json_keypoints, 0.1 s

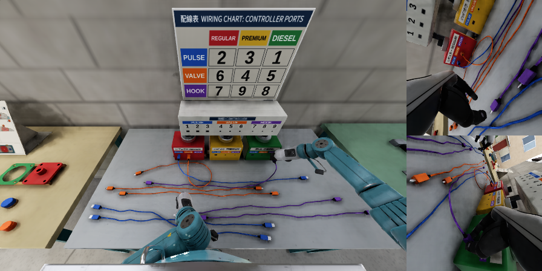R 522 -374 65, 41 -3 -91, 8 100 0, 1, tips 13 35 124, 16 59 125, 7 45 62. L 282 99 62, -3 42 -91, -100 -7 0, 16, tips 16 -25 124, 15 -69 125, 7 -44 74. Base. Head 0 46. Camera 119 0 661, 69 0 -72, 0 -100 0
{"right": {"points": [473.4, -369.9, 174.1, 521.6, -384.4, 64.6, 523.4, -363.0, 64.7], "thumb": [13.5, 35.5, 123.9], "index": [15.7, 58.9, 125.3], "middle": [6.6, 45.0, 62.4]}, "left": {"points": [285.9, 47.8, 170.5, 264.3, 97.4, 61.9, 300.1, 99.8, 61.8], "thumb": [15.6, -25.4, 124.3], "index": [15.1, -68.9, 125.3], "middle": [6.7, -43.6, 73.9]}, "base": [0.0, 0.0, 0.000], "head": [0.000, 0.803]}

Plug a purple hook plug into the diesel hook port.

{"right": {"points": [479.6, -368.9, 174.0, 527.6, -383.3, 64.5, 529.6, -363.3, 64.6], "thumb": [18.4, 60.3, 113.3], "index": [20.5, 34.0, 114.3], "middle": [6.5, 44.4, 62.9]}, "left": {"points": [286.4, 47.9, 170.2, 265.0, 97.5, 61.6, 300.4, 99.8, 61.5], "thumb": [16.1, -26.0, 124.3], "index": [15.0, -68.5, 125.2], "middle": [6.6, -42.9, 73.6]}}
